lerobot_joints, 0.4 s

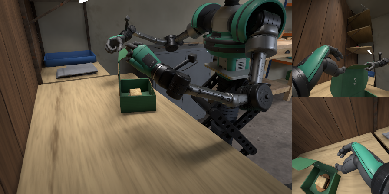R joints 42 47 -24 94 89 -51 38, 602 -163 1058, 2 87 -48, 100 -2 -1, 28, tips 15 25 125, 24 68 125, 7 68 125, -10 40 66, -21 39 60. L joints 20 29 9 92 128 -59 -41, 544 228 1105, 22 -96 -19, -59 2 -81, 29, tips 14 -25 124, 24 -69 125, 6 -69 125, -10 -40 64, -21 -39 59. Torso joints 276. Base. Camera 643 912 1241, -18 -90 -40, -98 20 -1
{"right_j1.pos": 42.0, "right_j2.pos": 46.7, "right_j3.pos": -23.9, "right_j4.pos": 94.1, "right_j5.pos": 89.0, "right_j6.pos": -50.7, "right_j7.pos": 37.9, "right_grip.pos": 29, "right_thumb_x.pos": 15.2, "right_thumb_y.pos": 25.5, "right_thumb_z.pos": 124.5, "right_index_x.pos": 23.9, "right_index_y.pos": 68.4, "right_index_z.pos": 125.4, "right_middle_x.pos": 6.6, "right_middle_y.pos": 68.3, "right_middle_z.pos": 125.3, "right_ring_x.pos": -9.7, "right_ring_y.pos": 40.3, "right_ring_z.pos": 66.2, "right_little_x.pos": -21.4, "right_little_y.pos": 39.2, "right_little_z.pos": 60.0, "left_j1.pos": 20.3, "left_j2.pos": 28.7, "left_j3.pos": 9.2, "left_j4.pos": 92.0, "left_j5.pos": 127.7, "left_j6.pos": -58.8, "left_j7.pos": -40.7, "left_grip.pos": 30, "left_thumb_x.pos": 14.4, "left_thumb_y.pos": -25.3, "left_thumb_z.pos": 124.4, "left_index_x.pos": 23.9, "left_index_y.pos": -69.2, "left_index_z.pos": 125.2, "left_middle_x.pos": 6.3, "left_middle_y.pos": -68.8, "left_middle_z.pos": 125.1, "left_ring_x.pos": -10.0, "left_ring_y.pos": -40.1, "left_ring_z.pos": 63.7, "left_little_x.pos": -21.4, "left_little_y.pos": -38.9, "left_little_z.pos": 58.8, "t1.pos": 276.0, "forward.pos": 0.0, "left.pos": 0.0, "turn_left.pos": 0.0}

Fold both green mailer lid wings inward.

{"right_j1.pos": 42.0, "right_j2.pos": 46.7, "right_j3.pos": -24.0, "right_j4.pos": 94.0, "right_j5.pos": 89.0, "right_j6.pos": -50.7, "right_j7.pos": 37.8, "right_grip.pos": 29, "right_thumb_x.pos": 15.4, "right_thumb_y.pos": 25.3, "right_thumb_z.pos": 124.6, "right_index_x.pos": 23.8, "right_index_y.pos": 67.8, "right_index_z.pos": 125.6, "right_middle_x.pos": 6.6, "right_middle_y.pos": 68.2, "right_middle_z.pos": 125.3, "right_ring_x.pos": -9.8, "right_ring_y.pos": 39.8, "right_ring_z.pos": 65.5, "right_little_x.pos": -20.7, "right_little_y.pos": 39.2, "right_little_z.pos": 59.7, "left_j1.pos": 21.2, "left_j2.pos": 42.6, "left_j3.pos": 5.4, "left_j4.pos": 93.4, "left_j5.pos": 125.6, "left_j6.pos": -53.0, "left_j7.pos": -17.7, "left_grip.pos": 30, "left_thumb_x.pos": 14.6, "left_thumb_y.pos": -25.3, "left_thumb_z.pos": 124.4, "left_index_x.pos": 24.2, "left_index_y.pos": -68.0, "left_index_z.pos": 125.3, "left_middle_x.pos": 6.7, "left_middle_y.pos": -69.3, "left_middle_z.pos": 125.1, "left_ring_x.pos": -10.0, "left_ring_y.pos": -40.1, "left_ring_z.pos": 65.1, "left_little_x.pos": -21.3, "left_little_y.pos": -38.9, "left_little_z.pos": 59.8, "t1.pos": 276.2, "forward.pos": 0.0, "left.pos": 0.1, "turn_left.pos": 0.0}
